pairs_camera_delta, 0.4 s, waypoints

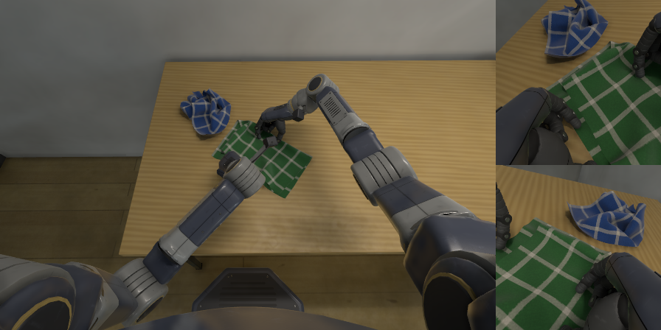R 66 -87 814, -14 72 68, -89 -38 23, 28, tips 15 17 125, 15 77 125, 6 43 74, -10 41 66, -21 39 59. L -10 18 743, 31 33 89, 68 57 -45, 28, tips 15 -17 125, 15 -77 125, 6 -44 74, -10 -40 66, -21 -39 60. Base. Head 0 60. Camera 1479, 0 -50 -87

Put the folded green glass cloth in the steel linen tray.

R: position x=+0 y=+3 z=+1 rotation rx=-0.2 ry=+0.2 rz=-0.2 grip=+1 thumb thumb_x=+0 thumb_y=+0 thumb_z=-1 index index_x=+0 index_y=+2 index_z=+0 middle middle_x=+0 middle_y=+0 middle_z=+0 ring ring_x=+0 ring_y=+0 ring_z=+0 little little_x=+0 little_y=+0 little_z=-1 | L: position x=+0 y=+3 z=+6 rotation rx=-0.1 ry=+0.0 rz=+0.0 grip=+1 thumb thumb_x=+0 thumb_y=+1 thumb_z=+0 index index_x=+0 index_y=+0 index_z=+0 middle middle_x=+0 middle_y=+0 middle_z=+0 ring ring_x=+0 ring_y=+0 ring_z=+0 little little_x=+0 little_y=+0 little_z=+0 | base forward=+0 left=+0 turn_left=+0.0 | head pan=-0.1 tilt=+0.0
